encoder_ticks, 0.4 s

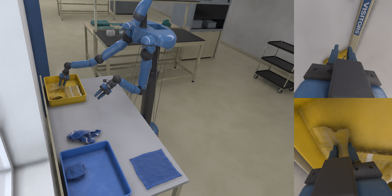R joints 8 47 38 3 -65 81, 758 -300 860, 36 0 -93, -93 0 -36, 33. L joints 8 -3 132 7 -80 83, 537 257 1018, 77 0 -64, 64 0 77, 30. Torso joints 686. Base. Camera 950 1793 2045, -43 -73 -54, -89 44 11
2140,2585,2483,2087,1313,2971,33,2144,2019,3554,2125,1136,2998,30,686,0,0,2048

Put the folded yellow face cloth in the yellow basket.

2140,2570,2553,2077,1223,2977,43,2144,2019,3555,2125,1136,2998,30,686,0,0,2048
